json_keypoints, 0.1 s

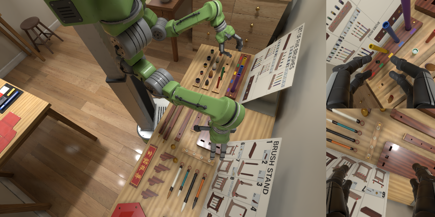R 382 -446 178, 0 0 -100, 0 100 0, 126, tips 18 -74 147, 18 74 147, -18 74 147, -18 -74 147. L 522 70 172, 53 -24 -81, -83 -31 -46, 37, tips 18 27 146, 18 -26 147, -18 -27 146, -18 27 147. Base. Camera 279 -664 866, -16 47 -87, 99 7 -15
{"right": {"points": [382.6, -445.9, 298.1, 382.4, -519.0, 178.1, 382.4, -372.9, 178.1], "thumb": [18.4, -73.9, 146.7], "index": [18.4, 73.7, 146.7], "middle": [-18.4, 73.7, 146.7], "ring": [-18.4, -73.7, 146.7]}, "left": {"points": [458.4, 98.1, 269.5, 498.5, 60.9, 158.9, 546.2, 78.6, 185.0], "thumb": [18.3, 27.0, 146.5], "index": [18.4, -26.1, 146.8], "middle": [-18.4, -26.7, 146.5], "ring": [-18.4, 26.9, 146.8]}, "base": [0.0, 0.0, 0.000]}

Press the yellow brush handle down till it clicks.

{"right": {"points": [382.7, -446.1, 297.9, 382.6, -519.2, 177.9, 382.6, -373.1, 177.8], "index": [18.4, 73.6, 146.7], "middle": [-18.4, 73.6, 146.7], "ring": [-18.4, -73.6, 146.7]}, "left": {"points": [462.2, 98.3, 277.8, 493.1, 72.7, 161.1, 543.8, 74.1, 188.4], "index": [18.4, -26.0, 146.9], "middle": [-18.4, -26.2, 146.5], "ring": [-18.4, 26.8, 146.8]}}
